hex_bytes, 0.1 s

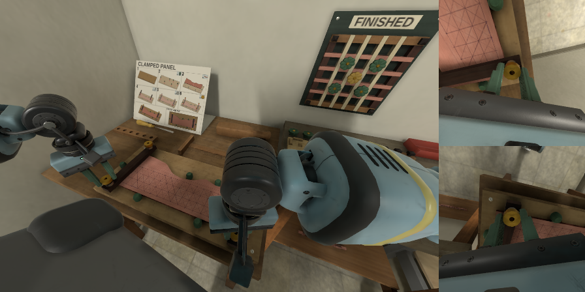R 37 357 117, -1 100 0, -100 -1 -8, 29. L -337 357 262, -1 100 -1, -74 -1 -67, 28. Base. Head 29 41. Camera 1229, 0 66 75, 100 0 0

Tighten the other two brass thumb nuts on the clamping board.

7FF7FF8007E7813ABAFEE7FC7FC8027EF815AA8FFF800800800800800
